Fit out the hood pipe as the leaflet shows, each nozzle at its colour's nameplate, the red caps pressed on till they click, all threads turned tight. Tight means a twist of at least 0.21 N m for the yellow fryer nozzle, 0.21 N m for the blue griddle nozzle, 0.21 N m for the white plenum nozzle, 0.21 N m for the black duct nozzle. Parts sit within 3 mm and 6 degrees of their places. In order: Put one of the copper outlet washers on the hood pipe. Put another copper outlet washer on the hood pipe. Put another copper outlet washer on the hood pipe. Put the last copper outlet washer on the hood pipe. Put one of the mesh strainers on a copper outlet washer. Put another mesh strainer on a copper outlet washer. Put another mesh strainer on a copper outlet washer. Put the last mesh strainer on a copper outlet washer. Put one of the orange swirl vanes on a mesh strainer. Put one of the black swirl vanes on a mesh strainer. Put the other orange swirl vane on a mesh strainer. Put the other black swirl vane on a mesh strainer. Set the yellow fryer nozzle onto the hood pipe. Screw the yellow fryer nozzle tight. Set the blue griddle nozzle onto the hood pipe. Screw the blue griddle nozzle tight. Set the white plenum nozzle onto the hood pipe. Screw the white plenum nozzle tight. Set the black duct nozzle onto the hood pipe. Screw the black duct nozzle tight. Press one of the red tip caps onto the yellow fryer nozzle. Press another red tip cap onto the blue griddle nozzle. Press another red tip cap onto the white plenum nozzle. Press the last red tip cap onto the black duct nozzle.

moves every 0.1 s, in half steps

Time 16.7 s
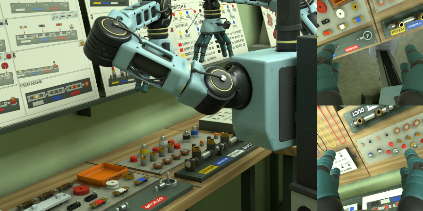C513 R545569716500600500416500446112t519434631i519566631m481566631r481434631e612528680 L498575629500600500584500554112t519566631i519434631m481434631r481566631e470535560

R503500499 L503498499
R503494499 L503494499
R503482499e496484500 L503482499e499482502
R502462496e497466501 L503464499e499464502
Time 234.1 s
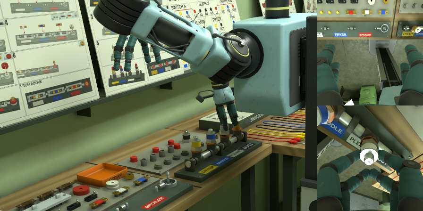C513 R555625690519598500503500600023t518479631i519518631m481505628r481494628e618569712 L484554603500600500560500580112t519566631i519434631m481434631r481566631e482514528

R495500482500640500500t501512497i500484494r500507497
R493500483500632500500
R494498490500594500500m500493497
R495498496i499485494m500494497r500506497
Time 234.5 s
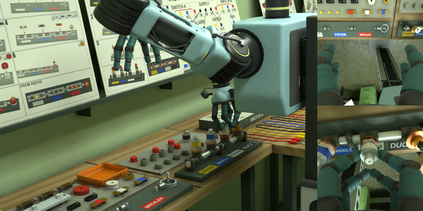C513 R554625687514598487571500570023t519479631i519519631m481505628r481493628e621570711 L484554603500600500560500580112t519566631i519434631m481434631r481566631e482514528

Rt500511497i499486495m500495498r500505498
R500500500t500510497i499487495m500496498r500504498
Rt500509497m500497498r500503498
Ri499488496m500497499r500503499
Rt500504499i500494498m500498499r500502499
R500500500500500500500t500500501i500499500m500499500r500501500
Rt500498500i500502500m500502500r500498500
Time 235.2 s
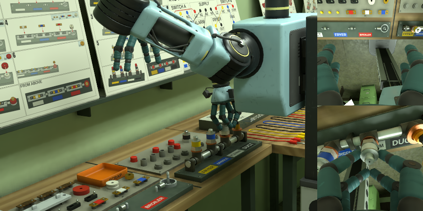C513 R553625687513598486576499565026t518478632i519520631m481506628r481493628e621570711 L484554603500600500560500580112t519566631i519434631m481434631r481566631e482514528

Rt500496500i500504500m500504500r500496500
Rt500491499i500509499m500516501r500485501
Ri500508500m500517502r500484502
R503498499499488502500t500498500i500504500m500515502r500486502
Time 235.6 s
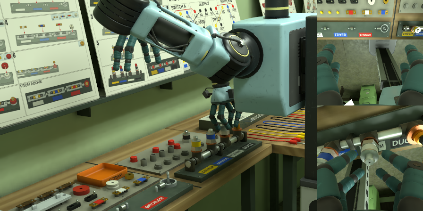C513 R553625687513598486576499565041t518470631i519528631m481520630r481479630e621570711 L484554603500600500560500580112t519566631i519434631m481434631r481566631e482514528

R505498503499468502500r500491501
R506500505501436503500m500505501r500495501
R509500509502402501500m500503501
R507500512502378501500
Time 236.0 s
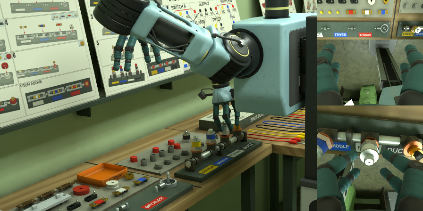C513 R554625689516598492542500591039t518472631i519528631m481527631r481473631e620570711 L484554603500600500560500580112t519566631i519434631m481434631r481566631e482514528

R505498513501366503500
R502498514501362503500e491488505
R499500515501362503500
R497500516499362502500
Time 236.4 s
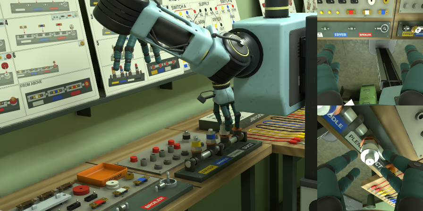C513 R554625692515599507462500593039t518472631i519528631m481527631r481473631e619568712 L484554603500600500560500580112t519566631i519434631m481434631r481566631e482514528

R491500513499362502500
R489500513497364501500
R487498509497364501500
R484498505497362501500
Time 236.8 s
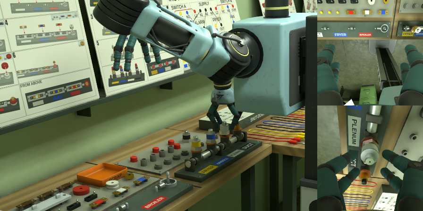C513 R552625694505599514406500535039t518472631i519528631m481527631r481473631e621566712 L484554603500600500560500580112t519566631i519434631m481434631r481566631e482514528

R483498503497362501500
R483500498497362501500
R484500497498362499500
R484500492498362499500e510482503
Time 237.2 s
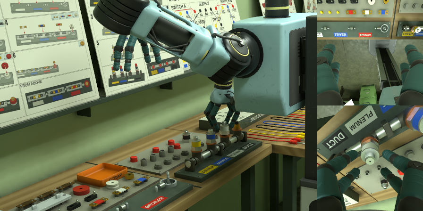C513 R549625694495599512407500463039t518472631i519528631m481527631r481473631e624564712 L484554603500600500560500580112t519566631i519434631m481434631r481566631e482514528

R486498488498362499500
R489498486498364499500
R493498483498362499500
R495500482501362498500
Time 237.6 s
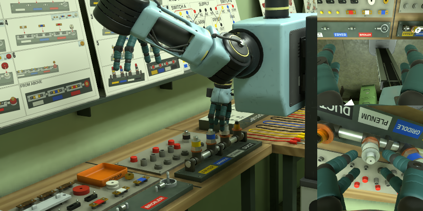C513 R546625692489599503474500403039t518472631i519528631m481527631r481473631e625561712 L484554603500600500560500580112t519566631i519434631m481434631r481566631e482514528

R499500479501362498500
R502500479501362498500
R505500480501362498500
R511500483501362498500
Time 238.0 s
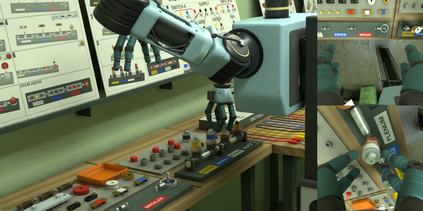C513 R546625688491599494554500416039t518472631i519528631m481527631r481473631e624561712 L484554603500600500560500580112t519566631i519434631m481434631r481566631e482514528

R514498485501364498500e489494504
R518498486503364499500
R519498489503362499500
R517500493503386499500
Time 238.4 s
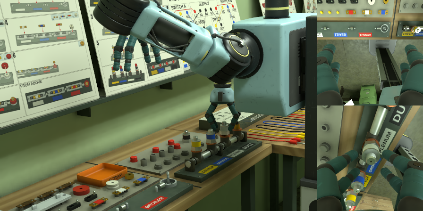C513 R549625686498600491598500483039t518472631i519528631m481527631r481473631e623560713 L484554603500600500560500580112t519566631i519434631m481434631r481566631e482514528

R511500496503430499500
hold
hold
hold
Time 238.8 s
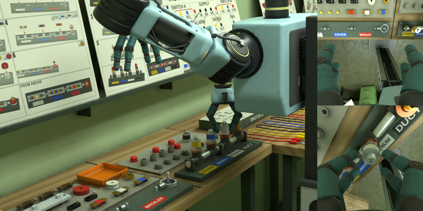C513 R550625686501600492600500503039t518472631i519528631m481527631r481473631e622561713 L484554603500600500560500580112t519566631i519434631m481434631r481566631e482514528

hold
Rt500511500i500490500m500490500r500510500
R501500498500502500500t500507498i500490498m500490498r500509498
Rt500504500i500497500m500496500r500503500
Rt500502500i500499500m500498500r500502500
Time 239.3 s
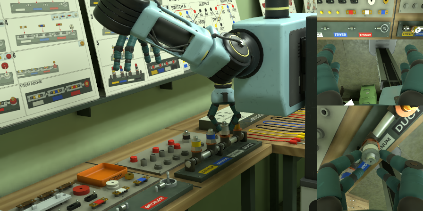C513 R550625686501600492600500503027t518479631i519522631m481520630r481480630e622561713 L484554603500600500560500580112t519566631i519434631m481434631r481566631e482514528

Rt500510497i500484495m500486495r500514495
R501498498500502500500t500519492i500471487m500472487r500528487
R498498499500516500500t500523489i500464481m500468482r500532482
R496498500499538502500t500520491i500467483m500481489r500519490
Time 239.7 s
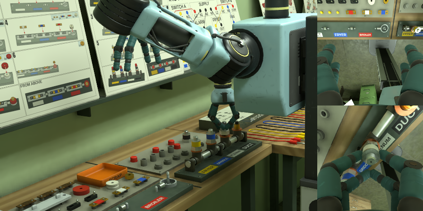C513 R550625686500600492600500497022t518482630i519520630m481505625r481495625e622561713 L484554603500600500560500580112t519566631i519434631m481434631r481566631e482514528

R490498502499574502500t501519492i500469485m500485492r500514493
R487498505500606500500t501517493i500471487m500488494r500512494
R485498508500628500500t500516494i500473488m500489495r500510495
R486498511500638500500t500515495i500475490m500491496r500509496
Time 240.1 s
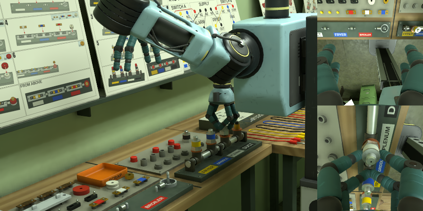C513 R547625687495600493579500439022t518482630i519521630m481505626r481494626e623561713 L484554603500600500560500580112t519566631i519434631m481434631r481566631e482514528

R488498514502640501500t500514495i500476490m500492496r500508496e500500500
R492498516500640500500t500513496i500477491m500493497r500507497e496496500
R496498518500640500500t500512496i500478492m500494497r500506498
R498498517500640500500i500480493m500495498r500505498
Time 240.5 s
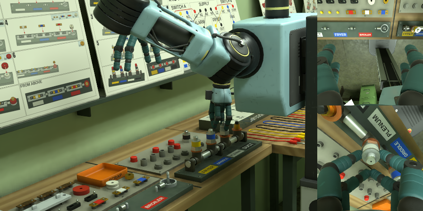C513 R546625690492600498517500401022t519482630i519521631m481506626r481494626e623561713 L484554603500600500560500580112t519566631i519434631m481434631r481566631e482514528

R503498517500640500500t500511496i500481493m500496498r500504498
R507498517500640500500t500510497i500482494m500497499r500503499
R510498516500640500500m500498499r500502499
R514498513500640500500t500509497i500483494
